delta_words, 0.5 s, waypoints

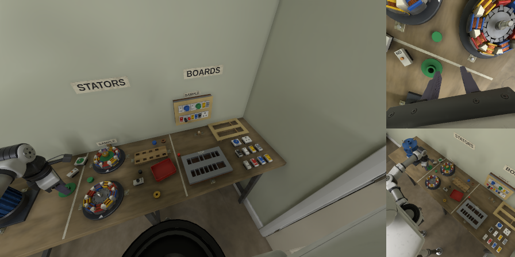R -536 564 243, 1 100 0, 82 -1 -57, 42. Base. Camera 650, 0 68 73, 100 0 0

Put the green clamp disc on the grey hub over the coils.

R left 56 down 34 away 27 ccw 24 tipleft 1
